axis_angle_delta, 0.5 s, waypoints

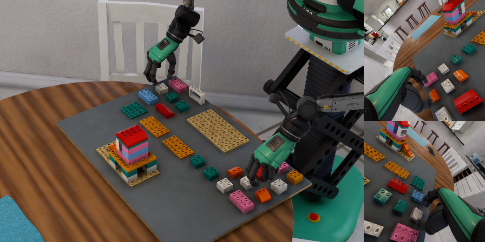R 481 -271 67, 0 0 -100, 100 -7 0, 40, tips 15 20 124, 23 75 125, 7 74 125, -10 40 66, -21 39 60. L 536 288 87, -1 -1 -100, -100 5 1, 40, tips 15 -19 125, 24 -74 125, 6 -74 125, -10 -40 66, -22 -39 60. Base. Camera 1376 1079 1162, -46 -64 -62, -81 58 1

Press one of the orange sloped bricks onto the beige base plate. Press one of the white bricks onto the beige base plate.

right position: -0.1 0.0 -0.6; rotation: -0.23 0.01 -0.97 0.4; gripper: 4.0; thumb: 0.0 0.0 0.0; index: 0.0 0.0 0.0; middle: 0.0 0.0 0.0; ring: 0.0 0.0 0.0; little: 0.0 0.0 -0.1
left position: 0.1 0.3 -2.0; rotation: 0.46 -0.89 -0.01 0.2; thumb: 0.0 0.1 0.0; index: 0.0 0.1 0.0; middle: 0.0 0.0 0.0; ring: 0.0 0.0 0.0; little: 0.1 0.0 -0.1
base: 0.0 0.0 0.0
